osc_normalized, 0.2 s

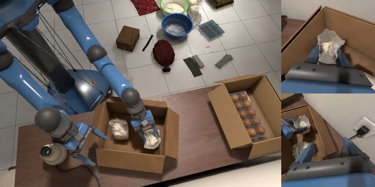R 707 -287 212, 69 3 -73, 20 -97 15, 94. L 845 -110 93, 64 -28 -71, -60 -77 -24, 52. Camera 910 -272 927, -24 35 -90, 84 54 -2

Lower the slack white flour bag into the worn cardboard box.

[0.000, 0.000, 0.000, 0.000, 0.000, 0.000, -1.00, 0.004, -0.002, -0.106, -0.004, 0.014, 0.000, -0.03]
